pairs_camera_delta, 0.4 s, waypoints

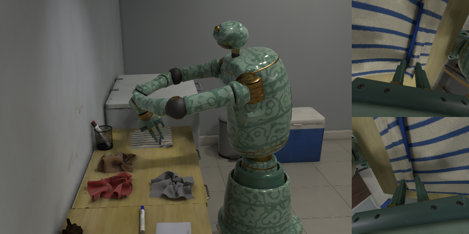R -82 48 2003, 45 84 31, -89 44 12, 22. L -80 102 1850, 45 84 31, 89 -44 -12, 22. Base. Camera 1482, -3 -94 -33

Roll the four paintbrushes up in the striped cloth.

R: position x=-12 y=-11 z=-5 rotation rx=-0.1 ry=-0.7 rz=+2.0 grip=+5 | L: position x=-13 y=-11 z=-4 rotation rx=-0.2 ry=-0.7 rz=+2.0 grip=+5 | base forward=+0 left=+0 turn_left=+0.0
